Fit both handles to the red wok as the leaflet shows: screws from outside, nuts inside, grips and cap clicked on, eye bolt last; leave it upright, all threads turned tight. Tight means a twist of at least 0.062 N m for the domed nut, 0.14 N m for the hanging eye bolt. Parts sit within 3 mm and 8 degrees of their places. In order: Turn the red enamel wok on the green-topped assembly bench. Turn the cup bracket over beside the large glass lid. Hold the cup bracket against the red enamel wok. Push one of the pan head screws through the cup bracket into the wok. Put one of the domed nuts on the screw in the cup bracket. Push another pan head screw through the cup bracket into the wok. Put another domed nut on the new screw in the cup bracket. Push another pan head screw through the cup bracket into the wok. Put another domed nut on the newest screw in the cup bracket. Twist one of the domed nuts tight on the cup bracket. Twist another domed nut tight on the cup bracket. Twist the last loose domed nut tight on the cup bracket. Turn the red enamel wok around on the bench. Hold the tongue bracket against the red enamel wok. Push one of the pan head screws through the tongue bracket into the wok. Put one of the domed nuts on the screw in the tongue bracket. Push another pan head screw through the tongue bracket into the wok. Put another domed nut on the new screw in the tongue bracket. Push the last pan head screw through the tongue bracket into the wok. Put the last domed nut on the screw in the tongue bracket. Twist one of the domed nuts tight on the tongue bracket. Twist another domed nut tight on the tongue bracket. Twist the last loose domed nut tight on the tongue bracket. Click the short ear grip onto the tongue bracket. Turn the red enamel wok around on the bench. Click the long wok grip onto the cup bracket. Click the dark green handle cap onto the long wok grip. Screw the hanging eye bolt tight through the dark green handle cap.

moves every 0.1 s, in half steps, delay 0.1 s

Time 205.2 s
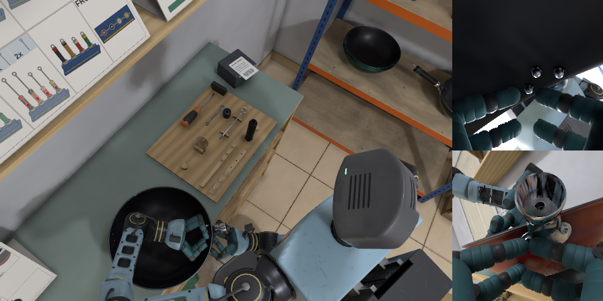C561 R506755309405468496486532594000t519493609i519509609m481501608r481492619e628741304 L508746308598518493515453587012t519514609i519486609m481486609r481514609e459692250

L502498522363440501500
L500502522366438495500
L496506520366434489500
L495510518369432485500
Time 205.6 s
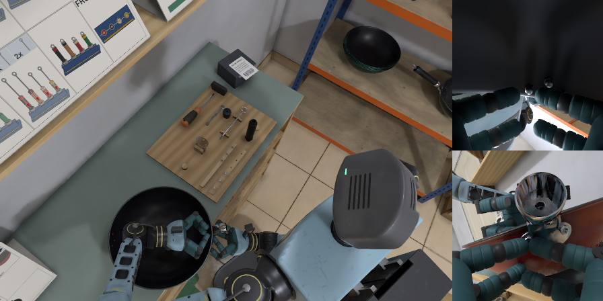C561 R506755309405468496486532594000t519493609i519509609m481501608r481492619e628741304 L508746312597520513482527595012t519514609i519486609m481486609r481514609e460689244

L493514513369432485500
L493516511371434487500
L491518507368438489500
L494518504366442489500
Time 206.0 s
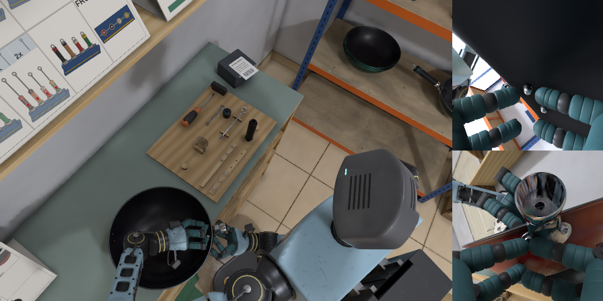C561 R506755309405468496486532594000t519493609i519509609m481501608r481492619e628741304 L507747315592528529461577550012t519514609i519486609m481486609r481514609e463686237

L494518500366444489500e498484494
L494520496365446487500
L495518492363450483500
L497518486363452481500
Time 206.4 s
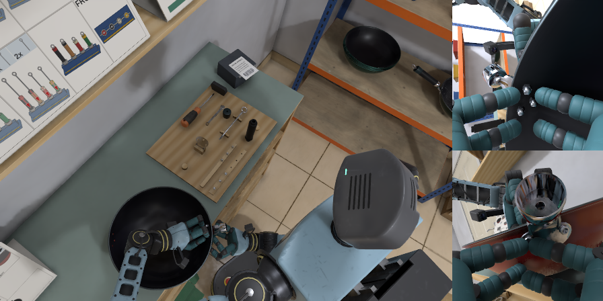C561 R506755309405468496486532594000t519493609i519509609m481501608r481492619e628741304 L505751315583547529464586463012t519514609i519486609m481486609r481514609e463684236

L501516482363450479500
L504512480365446485500
L504506478364442493500
L504502480386452501500
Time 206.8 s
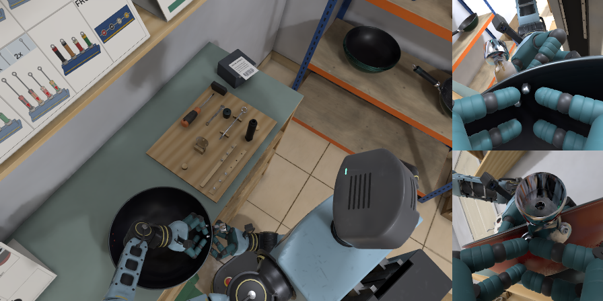C561 R506755309405468496486532594000t519494609i519509609m481501608r481491619e628741304 L505754313583554513491537408012t519514609i519486609m481486609r481514609e461684241

L503500486426468502500
L502500494
hold
hold
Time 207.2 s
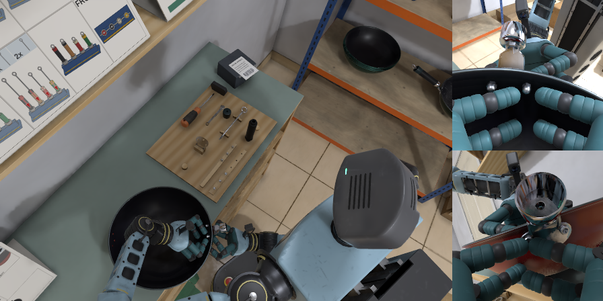C561 R506755309405468496486532594000t519494609i519509609m481501608r481491619e628741304 L505755310582557503512488402012t519514609i519486609m481486609r481514609e460683244

hold
L502498500498500500500t500495500i500505500m500505500r500495500
L502498502
Lt500495500i500505500m500505500
